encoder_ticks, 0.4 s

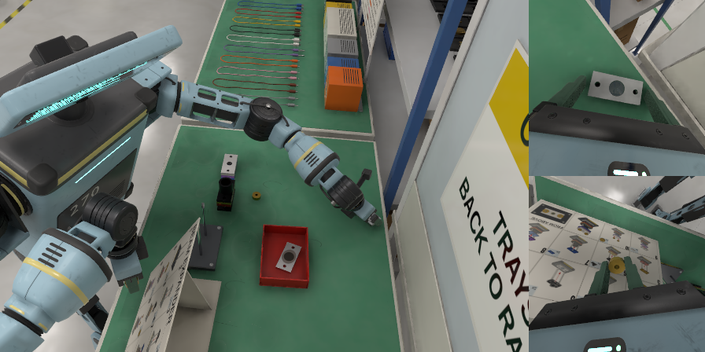R joints 116 43 -79 135 -78 98 -141, 329 -154 226, 0 0 -100, -81 59 0, 27. L joints 94 34 -88 52 -136 75 -85, 669 467 21, 24 56 -79, 92 -40 0, 104. Torso joints 446. Base. Camera 780 -471 1041, -31 63 -71, 88 48 4
3373,2538,1145,3579,1161,3159,438,27,3114,2438,1050,2639,500,2896,1086,104,446,0,0,2048

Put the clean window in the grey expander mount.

3374,2538,1145,3579,1161,3159,438,21,3112,2435,1051,2623,501,2884,1077,80,446,0,0,2048
